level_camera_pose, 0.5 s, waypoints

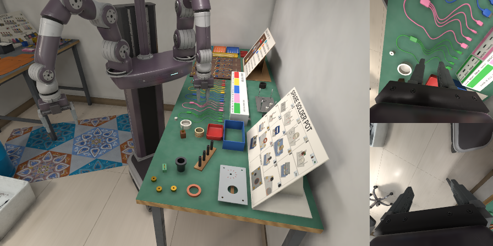R -499 542 742, 0 100 0, 86 0 51, 94. L 93 573 1008, 2 100 0, 100 -2 6, 34. Base. Camera 1482, 0 58 81, 100 0 0
R375636435500600500586500551094 L523643502502600500600498506034 B500500500

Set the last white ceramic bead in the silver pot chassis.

L490648494500600500600500503036
